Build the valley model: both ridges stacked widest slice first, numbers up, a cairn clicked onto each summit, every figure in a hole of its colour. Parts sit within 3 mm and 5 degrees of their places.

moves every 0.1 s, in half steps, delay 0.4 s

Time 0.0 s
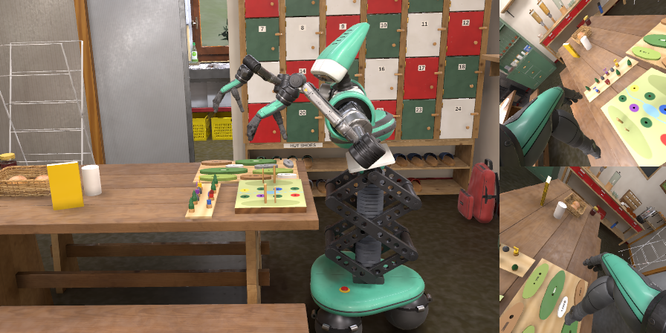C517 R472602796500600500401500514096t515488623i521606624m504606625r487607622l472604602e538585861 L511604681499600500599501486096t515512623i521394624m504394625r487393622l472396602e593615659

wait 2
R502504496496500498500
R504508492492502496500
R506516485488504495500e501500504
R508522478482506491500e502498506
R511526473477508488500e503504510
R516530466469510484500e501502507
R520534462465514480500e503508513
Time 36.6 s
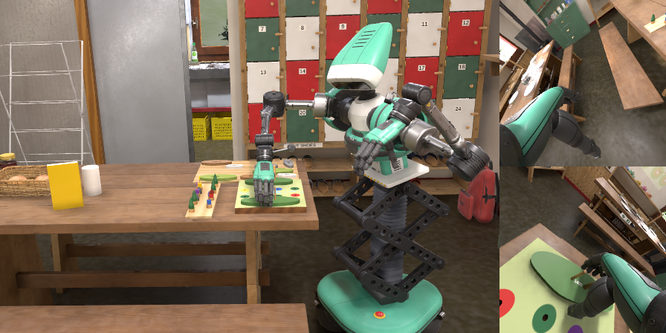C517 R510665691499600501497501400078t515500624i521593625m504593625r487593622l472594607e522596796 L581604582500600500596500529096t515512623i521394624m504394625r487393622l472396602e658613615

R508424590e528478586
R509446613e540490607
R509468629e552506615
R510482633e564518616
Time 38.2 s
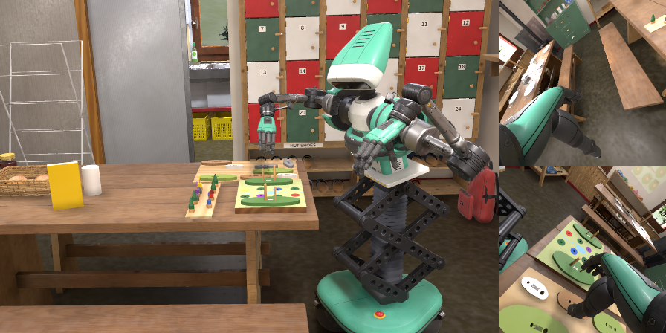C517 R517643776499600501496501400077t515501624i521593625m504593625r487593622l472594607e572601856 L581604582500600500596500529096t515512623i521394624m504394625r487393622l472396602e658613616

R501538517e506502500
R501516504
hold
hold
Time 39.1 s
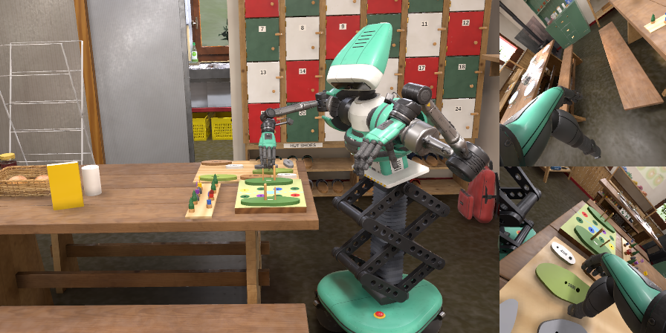C517 R518663795500600501497501400077t515501624i521593625m504593625r487593622l472594607e587606859 L581604582500600500596500529096t515512623i521394624m504394625r487393622l472396602e658613615

R501524502
R501526502
R500524500
R500522500
R500518500
R500510500
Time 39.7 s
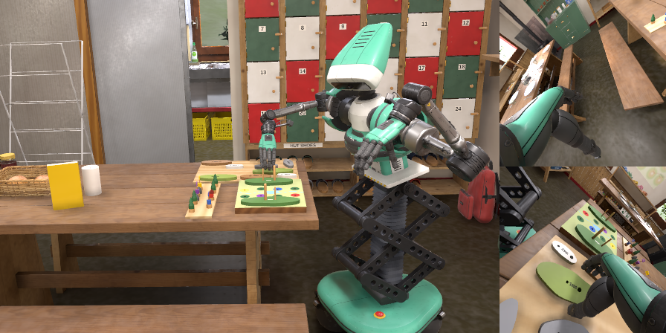C517 R519667795500600501497501400077t515501624i521593625m504593625r487593622l472594607e587605859 L581604582500600500596500529096t515512623i521394624m504394625r487393622l472396602e658613615

hold
hold
hold
Rt500506500i500495500m500494500r500495500l500495502
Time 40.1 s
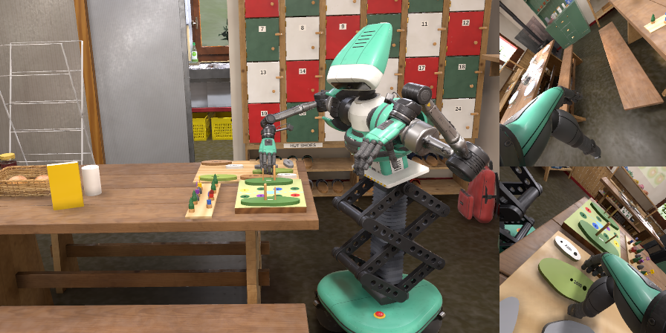C517 R518671795500600501497501400077t515501624i521593625m504593625r487593622l472594607e586605859 L581604582500600500596500529096t515512623i521394624m504394625r487393622l472396602e658613615

Rt500511500i500489500m500489500r500489500l500489502
Rt500512500i500488500m500488500r500489500l500488501
Rt500501500i500499500m500497500r500495500l500496500
Rt500510500i500496500m500498500r500496500l500498500
Rt501526496i500488499m500495499
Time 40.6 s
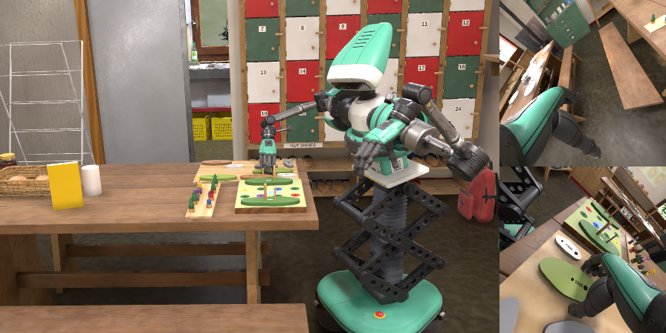C517 R519671795500600501497501400067t515506624i521588625m504588625r487588622l472589609e586605859 L581604582500600500596500529096t515512623i521394624m504394625r487393622l472396602e658613615

Rt503541489i499478497m500489498r500497500
Rt503540488i499476496m500489498r501493499
R500490500t503541487i499473495m500485497l500497500
R500470497t503539488m500486497l500496500
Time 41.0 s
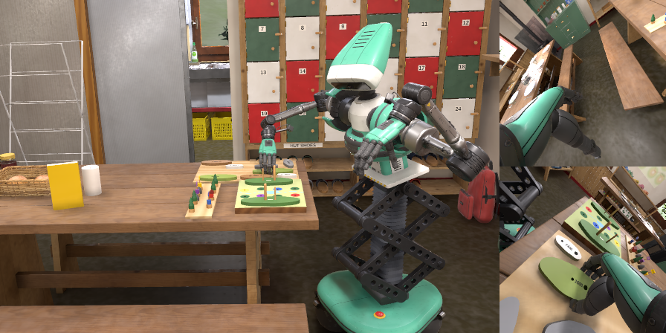C517 R519671795500600501497501400056t515512625i521584626m504583625r487581622l472583609e586605859 L581604582500600500596500529096t515512623i521394624m504394625r487393622l472396602e658613615

R500444482t502535490i500477497m500487498r500494499
R498418457t501529493i500481498m500490499r500495499
R496408430t499523495i500484498m500492499r500496500
R495416407t499519497i500487499m501494499r500497500
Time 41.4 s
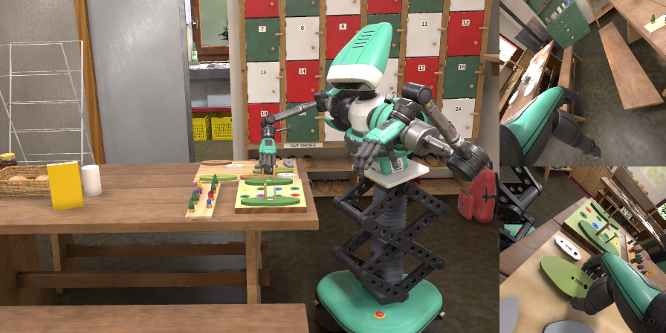C517 R518670795500600501497501400053t516515625i520584625m504582625r488580622l472580610e586605859 L581604582500600500596500529096t515512623i521394624m504394625r487393622l472396602e658613615

R494432393t498516497i500489499r500498500
R493450383499500498500t499515498i500490499m500495499
R494466377t499518497i500488499
R493480373t500525495i500485498m500493498r500497499e394464448
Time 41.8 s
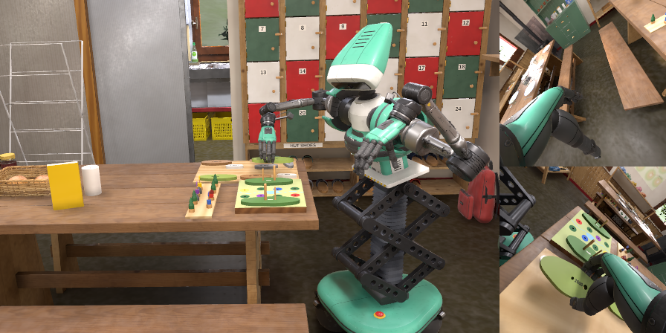C517 R517651781500600502497502400054t516513624i521583625m504581625r487579622l472578610e578603858 L581604582500600500596500529096t515512623i521394624m504394625r487393622l472396602e658613615

R491490371t501530494i500483498m501492499r501496499
R490494373t501532493i500482497m501491498
R491498371i500481498l500499500
R491498371i500482498
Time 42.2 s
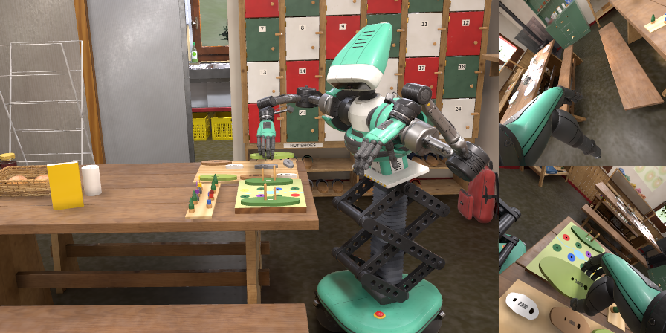C517 R516643754501600502497502400054t515513624i521582625m504581625r487580622l472578610e556597849 L581604582500600500596500529096t515512623i521394624m504394625r487393622l472396602e658613615

R491500371t502531494e428472396
R490500370t502530494i499483498m500492499r500497500e438474385
R490500373t502528494i499484498e449482383
R491500377t501526495i499485498e462488386
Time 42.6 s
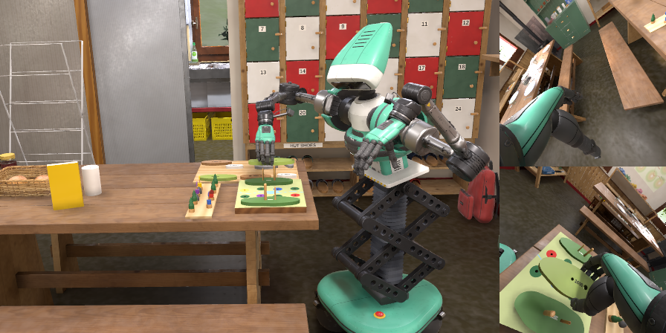C517 R513642727500600502497502400053t515513624i521582626m505581625r488579621l472577610e536590830 L581604582500600500596500529096t515512623i521394624m504394625r487393622l472396602e658613615

R491508403t501525495i500486498
R492516441t501524496m500493499
R494520477
R496512495
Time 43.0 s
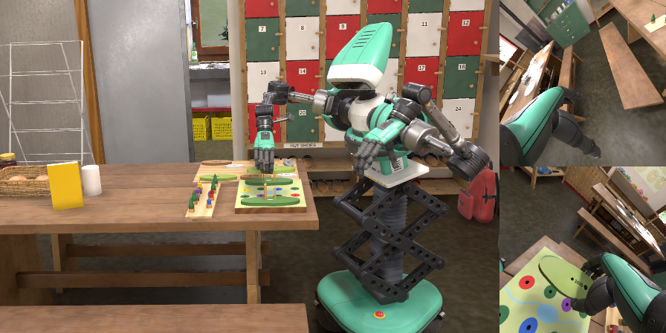C517 R512642699500600502497502400054t515513624i521582626m504581625r488580622l472577610e525586805 L581604582500600500596500529096t515512623i521394624m504394625r487393622l472396602e658613615

hold
hold
hold
hold
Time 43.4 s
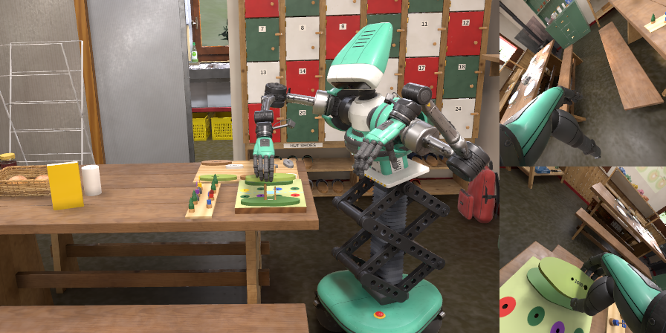C517 R511645691500600501497501400054t515513624i521582625m504581625r488580622l472577610e523587797 L581604582500600500596500529096t515512623i521394624m504394625r487393622l472396602e658613616

Rt502525496
R498498501
hold
hold
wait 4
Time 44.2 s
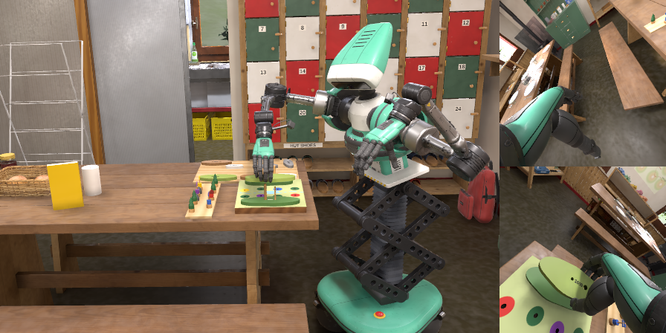C517 R510645691500600501496501400054t515513625i521582625m504581625r488579622l472577610e523587797 L581604582500600500596500529096t515512623i521394624m504394625r487393622l472396602e658613616

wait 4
R503500500
R503502500
R500506500
R498508501
R498510501
R500510500
R500508500
R500508500
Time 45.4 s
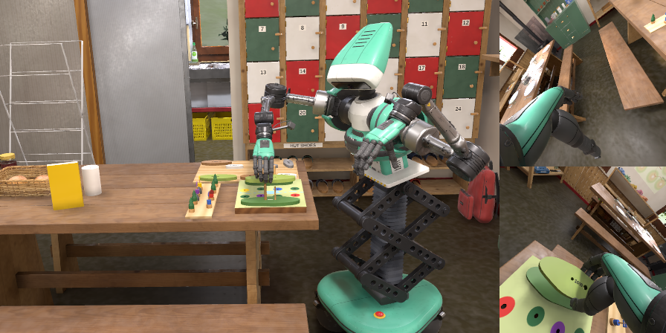C517 R511646691500600501496501400054t515513625i521582625m504581625r488579622l472577610e523588797 L581604582500600500596500529096t515512623i521394624m504394625r487393622l472396602e658613616

R500510500
R500510500
R500508500
R500508500
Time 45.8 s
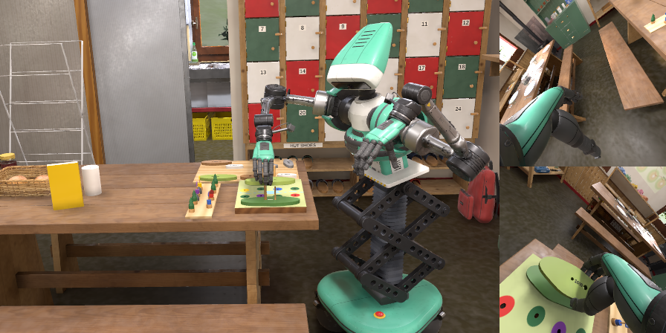C517 R510648691500600501497501400054t515513625i521582625m504581625r488579622l472577610e523589797 L581604582500600500596500529096t515512623i521394624m504394625r487393622l472396602e658613616

R502508499
R500508500
R500508500
R500508500
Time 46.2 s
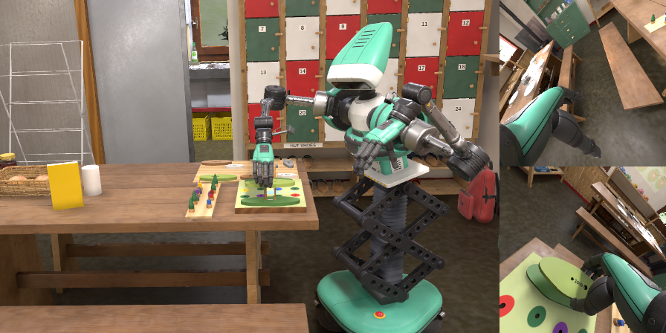C517 R510651691500600501496501400054t515513625i521582625m504581625r488579622l472577610e522590797 L581604582500600500596500529096t515512623i521394624m504394625r487393622l472396602e658613616

hold
R501502502
hold
hold
